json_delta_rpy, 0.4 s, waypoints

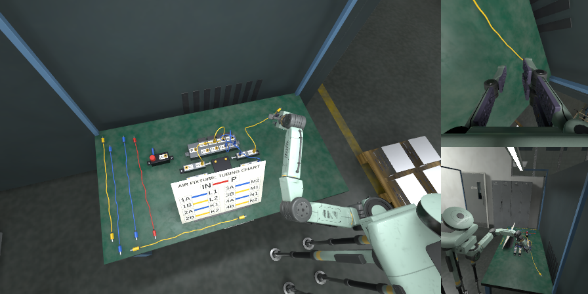R 803 185 177, 56 -13 -82, 71 -44 55, 27. Base. Camera 277 730 1189, 39 -19 -90, -27 -96 8

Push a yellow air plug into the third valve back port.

{"arm": {"position": {"x": 102.5, "y": -94.0, "z": -77.1}, "rotation": {"roll": -35.2, "pitch": 13.9, "yaw": 15.7}}, "base": {"forward": -0.1, "left": 0.0, "turn_left": 0.0}}
